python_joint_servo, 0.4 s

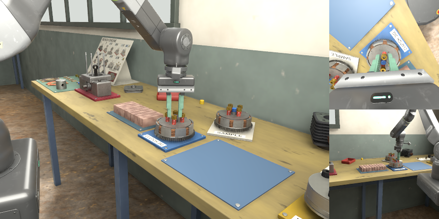R joints -23 49 82 0 49 134, 572 152 89, -1 0 -100, -93 36 0, 23. Torso joints 472. Base. Camera 215 -562 360, 39 87 -31, 91 -41 2
arm.servo_j([-0.410, 0.856, 1.434, 0.001, 0.856, 2.347])
arm.gripper.move(0.023)
torso.move(0.472)
base.move(0.000, 0.000, 0.000)

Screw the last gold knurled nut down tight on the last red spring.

arm.servo_j([-0.411, 0.748, 1.406, 0.000, 0.991, 2.348])
arm.gripper.move(0.059)
base.move(0.000, 0.000, 0.001)
